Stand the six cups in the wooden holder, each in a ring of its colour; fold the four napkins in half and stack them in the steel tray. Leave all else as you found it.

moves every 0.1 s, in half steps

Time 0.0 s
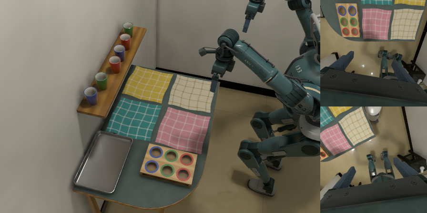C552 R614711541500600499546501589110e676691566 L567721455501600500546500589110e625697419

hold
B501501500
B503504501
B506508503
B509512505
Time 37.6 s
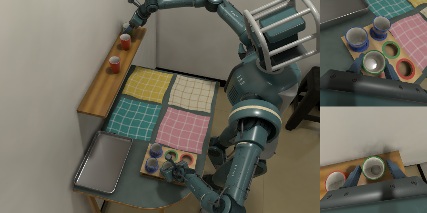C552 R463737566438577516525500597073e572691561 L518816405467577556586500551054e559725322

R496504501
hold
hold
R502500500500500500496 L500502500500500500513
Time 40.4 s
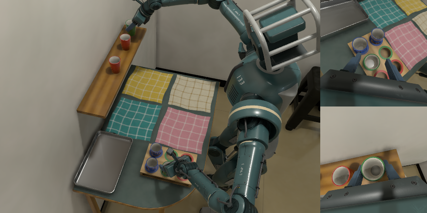C552 R468732565438577516525500597055e576688563 L518799404467577555586500551070e564715318

R543500482 L496454501
R550500478e543488521 L491452504500498500500
R554500475e545486520 L489452506
R557502473e547490520 L482450507500498500500
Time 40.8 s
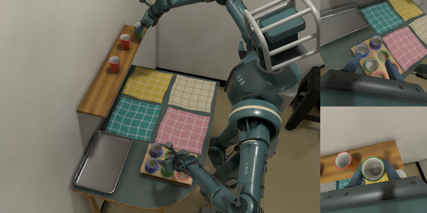C552 R479732560438577516525500597055e585685567 L516789405467577555586500552070e568711317

R557502471e545498520 L480448508500498500500
R553500470e541498517 L475446511500496500500
R551502472e538500514 L475446513500496500500
R545506469500498500500e531500510 L473444513500496500500
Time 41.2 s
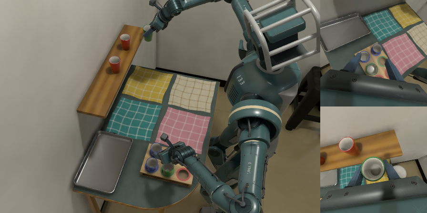C552 R491732554438576516525500597055e594685571 L511777407466577554584500554070e568710317

R540512465500496500500 L468444514500496500503
R537520459500494500500 L466444515500494500500
R537530452498492500500 L464444515502494500500
R536538446498488500500 L464444515502494500500
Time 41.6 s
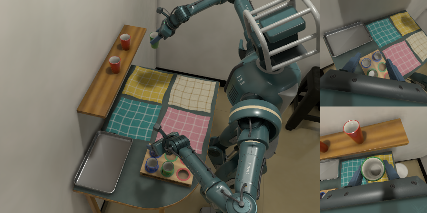C552 R499738544437576513520500598055e599687573 L503764410464577553582499557073e565711318

R535542440500486500500 L464446517500494500500
R532550435500484498500e496506501 L464446517
R530554433500484498500 L463448519500496502500
R529556428500482500500 L463450519500494502500e462502517
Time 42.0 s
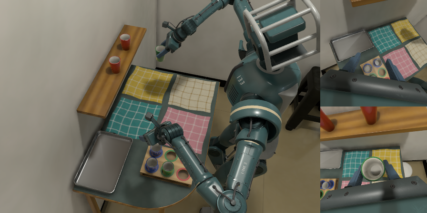C552 R506749530436577506508499600055e598689574 L495753414461577551580500560073e557713321

R528560424498480500500 L463452519500494500500e459498518
R527560422498480500500 L465456519500494500500
R525560421500480500500 L467460520500494500500
R523556421500480500500 L470462518502494500500
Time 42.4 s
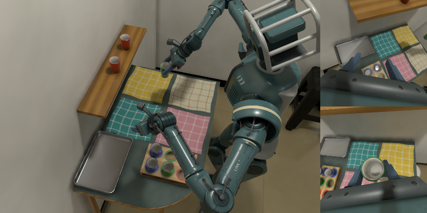C552 R512762513436577496493500600055e591693572 L488743418459577549577500564073e548713326

R522556423500480500500e447522481 L472464519502496500500
R520552423500480500500e444522476 L475466523500496500500
R518548424500480500500e444528474 L476468528500496500500
R516542426500482500500e445528472 L478468536500494500500
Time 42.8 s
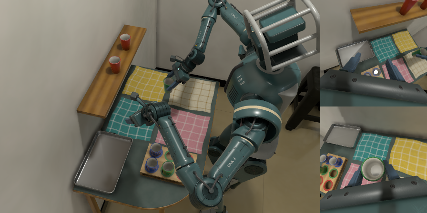C552 R516773496437577487478499598055e578699567 L482736423458577548575500566073e540713331

R515534428498484500500e448528467 L481470543500494500500
R511528427498486500500e447530460 L483470550500494502500
R510526424500486500500e445526458 L484470556
R509522420500486500500e443524449 L485470560502496500500
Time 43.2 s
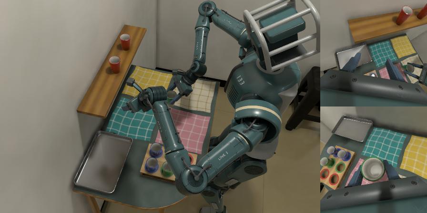C552 R519780479439577479468500595055e566705559 L478729435456577546573500569073e530711341

R507520416500486500500e443524441 L487474563502494500500
R506520411500484500500e446524438 L486476565500494500500
R506520411500484500500e449524432 L486478565500496500500
R505516409500484500500e455526431 L486482565500496500500
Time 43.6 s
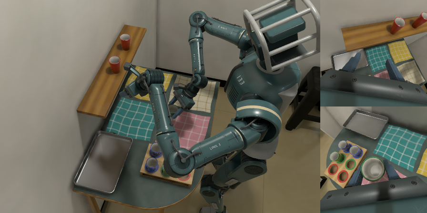C552 R521784460442577473457500590055e554710545 L475724449454577545570500572073e521708355

R505516409500486500500e459522432 L489486563500496500500
R502516413500486500500e464520427 L488490559500496500500
R501516416498486500500e472520431 L487494554502496500500
R500514420498488500500e477518434 L483496554
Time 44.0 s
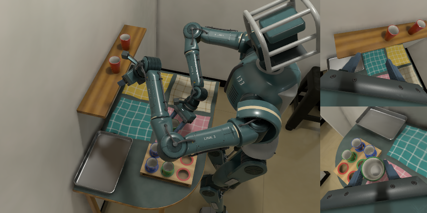C552 R521788441445577467448500586055e547715529 L472722462453577543568500574073e516706368

R501516427500490502500e482520441 L483498554500498500500
R501516437500490502500e487518446 L482500556500498500500
R499516447500492500500 L480502557500496502500
R498518459500494500500 L479504559
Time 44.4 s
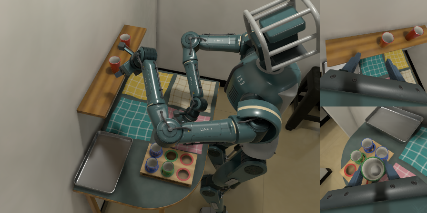C552 R521792427447577463443500582055e543719517 L467723474452577542566500575073e513704380

R498518471 L479502559500498500500
R496520481 L480502557
R497524485 L483502554502498500500
R499528487 L483504550
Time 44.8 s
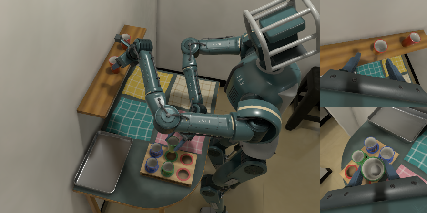C552 R521797423447577463442500582055e543723512 L463723487451577542565500576073e512703394

R498528491 L484504546500498500500
R498526491e501512486 L486502540500498500500
R500522492 L489500532
R499516496 L492500521
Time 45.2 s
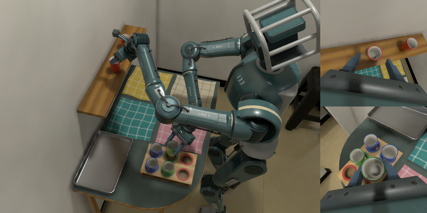C552 R520802421447577463442500582055e544727509 L460724495451577541564500577073e513703404

R498512498 L495502513
hold
L500500502
hold
hold
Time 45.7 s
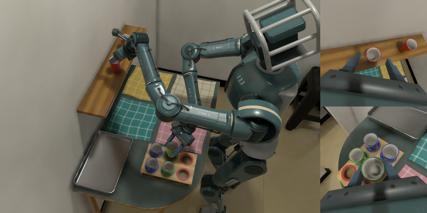C552 R520803421447576463442500582055e544728508 L460724496451577541564500577073e513703406

R502502500 L498504502
R502506500 L495508503
R502510500 L493514505500498500500
R502512500 L492518507
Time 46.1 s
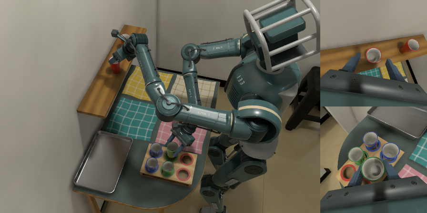C552 R520805421447577463442500582055e544729508 L458726497450577541564500577073e513703407

R502514500 L492522509
R502516500 L490522508
R500518500 L490522508e502506509
R500520500 L490524508e500502508
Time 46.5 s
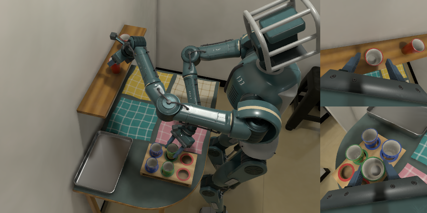C552 R520809421447577463442500582055e545732508 L456731498451577541564500577073e514705409

R500520500 L488526510e501506513
R500520500 L487528512
R502522500 L490532510
R500514500 L490524508
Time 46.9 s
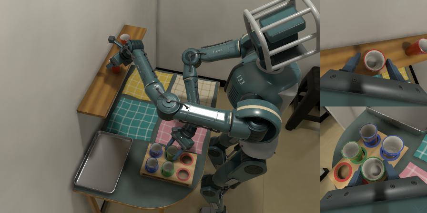C552 R520813421447576463442500582055e546735507 L454737501451577541564500577073e514707411

R500512500 L493518505
R500508500 L495512505
hold
hold
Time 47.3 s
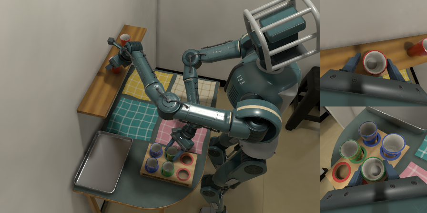C552 R520815421447576463442500582055e546736507 L453739502451577541564500577073e515709413

R500500500500500500512 L500500498500500500496
hold
hold
L500500500500500500496
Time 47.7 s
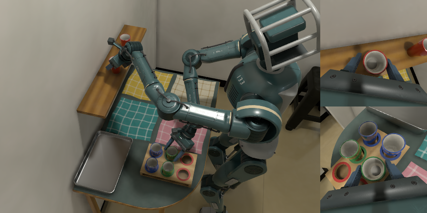C552 R520815421447576463442500582067e546736507 L453739501451577541564500577065e514709413

hold
L500500500500500500496
hold
L500500500500500500496
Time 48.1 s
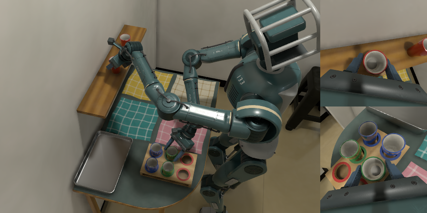C552 R520815421447576463442500582067e546736507 L453739501451577541564500577057e514709413

hold
L500500500500500500496
hold
L498500500500500500496
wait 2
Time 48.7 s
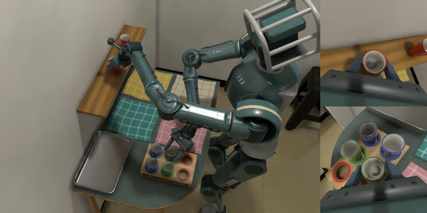C552 R520815421447576463442500582067e546736507 L453739501451577541564500577055e514709413

hold
R502492500 L502494500
R506484501 L502488498
R507472504e492478507 L505482497
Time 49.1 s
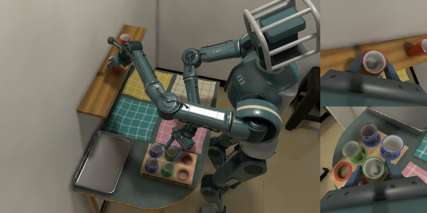C552 R521813421447576463442500582067e546736508 L453738501451577541564500577055e514708413

R509462504500500500503e490470508 L505480495
R511456506e491468512 L507482495
R512454509 L508486493
R510456510 L511492488
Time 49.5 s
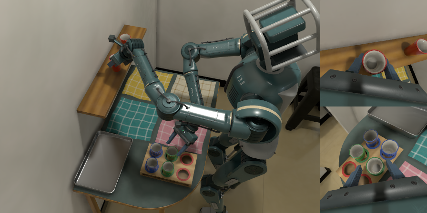C552 R524802423447576463442500582070e544729510 L455735500451577541564500577055e514707411

R508460512 L515496479
R505466517 L521500468
R504474527500502500500 L527500459
R504478542500504500500e502476537 L531500451
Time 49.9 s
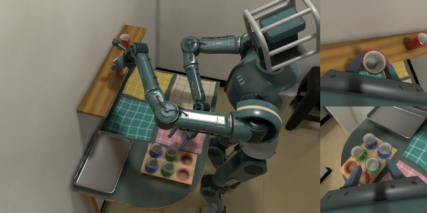C552 R525795428447576463443500582070e544724515 L460734492450576541564500577055e512708402

R503480556500506498500e506474548 L534500446
R503480566500508500500e511474555 L535500442
R503480574500510500500 L537500440
R501482582500512500500 L537500440e504500431
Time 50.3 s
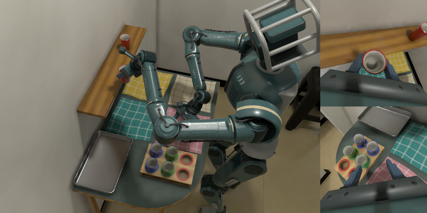C552 R525791443445577467448500586070e546719527 L468734479450576541564500577055e512709387

R500484588500512500500 L535502440e507498436
R500482590500512500500 L533506440498502500500
R500482590500514500500 L533512441498504500500
R498480587500514500500e544468571 L531520439500506500500
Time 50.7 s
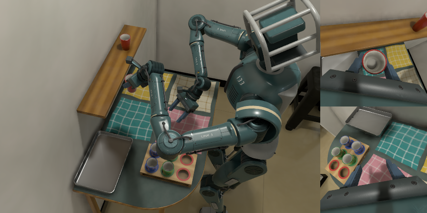C552 R525787463442576472457500590070e554714545 L475736466451577542565500576055e514710373

R496480585500512500503 L530530435500510500500
R492476578502512500500 L531538431500512500500
R491474572502512498500 L531544429500514500500
R490470565500512498500e546464542 L531552429498516500500
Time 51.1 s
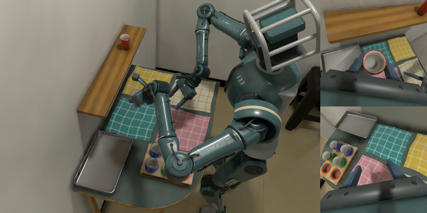C552 R523781480440577478465500594073e565707558 L482745451455576547572500569055e521715355

R487466563500512500500e546462536 L533556429498516500500
R485460562500512500500e548460533 L533558429500516500500
R483454564500514500500e553462531 L535560430500518500500
R478448567500514500500e555458528 L536562434500518500500
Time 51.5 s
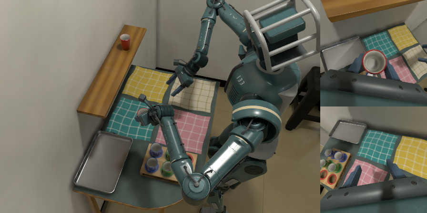C552 R520772494438577483474500597073e576699566 L490758436462576552581500559055e534719338

R478444567500514500500e558462526 L536560436500518500500
R476442566502514500500e556482526 L537558440498516500500
R474442566502514500500e554488524 L540554445498514500500
R470440565500514500500 L543550452500512500500
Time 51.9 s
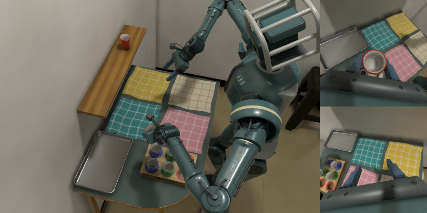C552 R514759508437577490485500599073e589693572 L499770423468576556587500549055e548718326

R468438563500514500500 L544544454500512498500
R469438559500514500500 L547538459498510498500
R468442557500514500500 L551536462498508500500
R467444552500512500500 L557534463500508500500
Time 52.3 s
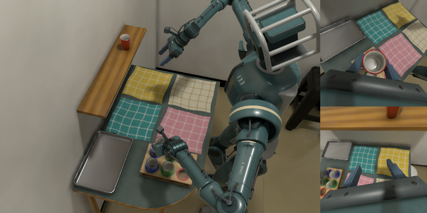C552 R507746521436577496495500600073e596689573 L510779414472577558590500543055e559715320

R465446548502512500500e507478495 L563530462500508500500
R464450544502510500500e498476491 L565530461500506500500
R464456537500508500500 L565530463500506500500
R463462531500508500500 L562530466498506500500
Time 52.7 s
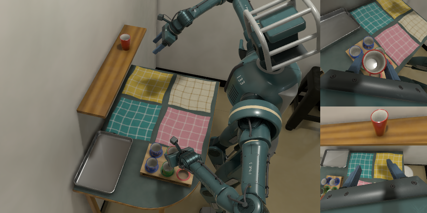C552 R499735530436577501502500600073e596685572 L524785406475576559592500539055e571709316

R460468524500508500500 L559528472498506500500
R459472520502506500500 L550528474500506500500
R457478518502504500500 L543528478500504498500
R454478517500504500500 L532528484500502498500
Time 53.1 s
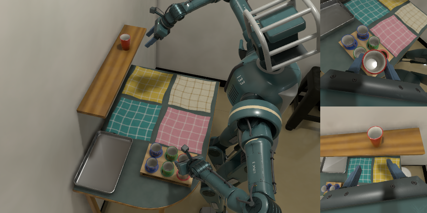C552 R490729534436577504506500600073e591683569 L535791401477577560593500536055e577704315

R450480516500506500500 L520526490500502500500
R450480516e466488479 L509528496
R450480516500504502500e468488477 L502530500
R452482516500504502500 L500532502
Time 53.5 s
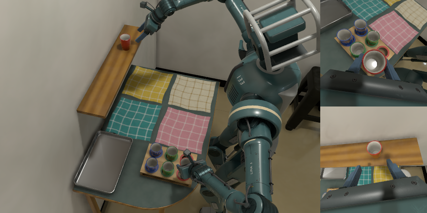C552 R479725538436577506509500600073e584680565 L537798400477577560594500535055e575706316

R456486515 L502532502
R461486512500502500500 L500528502
R467488511 L500524502
R478494508502502500500 L500520500
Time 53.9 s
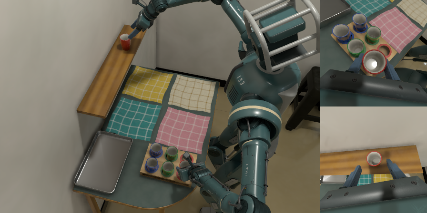C552 R471722540436577507511500599073e577681561 L537804400478577560594500535055e571710316

R487496505 L502512502
R493496503
L500502500
hold
hold
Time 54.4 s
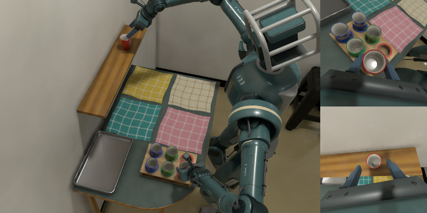C552 R469722541436577507511500599073e576681560 L537805401478577560594500535055e570711316

R498504500 L500502500
R496508501 L500506500
R492514500 L500510500
R490518500 L500512500
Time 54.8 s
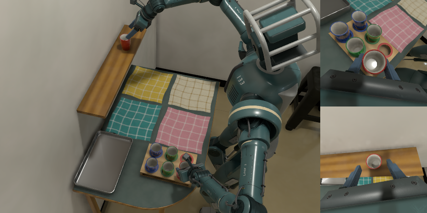C552 R468723541436577507511500599073e575682559 L537806400478577560594500535055e569712317

R489520502 L500514498
R489520504 L500516498
R487524501 L500518500
R485526501 L500520500
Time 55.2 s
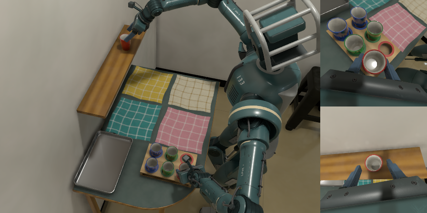C552 R466728541436577507511500599073e573684559 L537810400478577560594500535055e567714317

R485526501e487506493 L498522500
R485528501e488504491 L500522500
R485528503 L502518500
R487526503 L502516500
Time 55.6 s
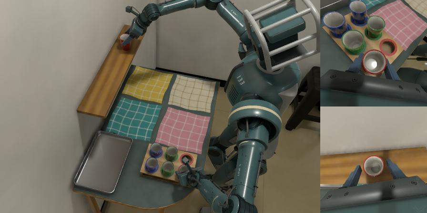C552 R462734541436577507511500599073e570686557 L537815400478577560594500535055e564717319

R490518500 L500512500
R494510501 L498506500
R498506502 L500502500
L500502500
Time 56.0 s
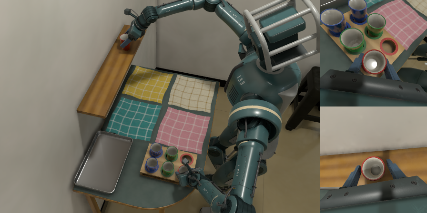C552 R461737541436577507511500599073e568688556 L537816400478577560594500535055e564718319

hold
hold
R500500500500500500496 L500502500500500500512
hold
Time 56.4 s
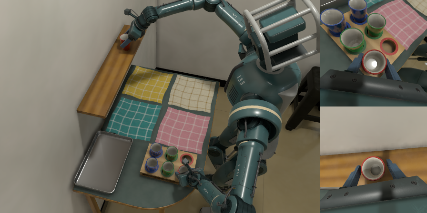C552 R461737542436577507511500599069e568688556 L537816400477577560594500535063e564718319

hold
R500500500500500500496
hold
R500500500500500500496
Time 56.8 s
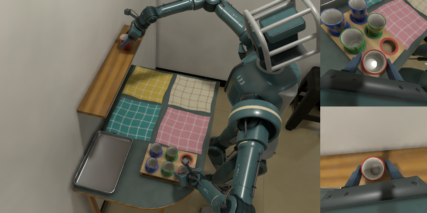C552 R461737542436577507511500599061e568688556 L537816400477577560594500535067e564718319

hold
R500500500500500500496
hold
R500500500500500500496
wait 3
R500500500500500500496
hold
hold
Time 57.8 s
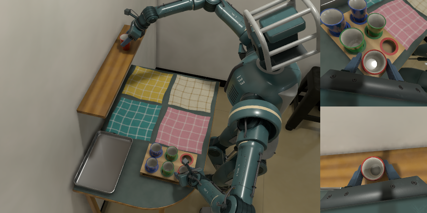C552 R461737542436577507511500599055e568688556 L537816400477577560594500535067e564718319

R500494498 L500494500
R502488498 L500484500
R504480499 L498472498
R506478499 L499464496500500500503
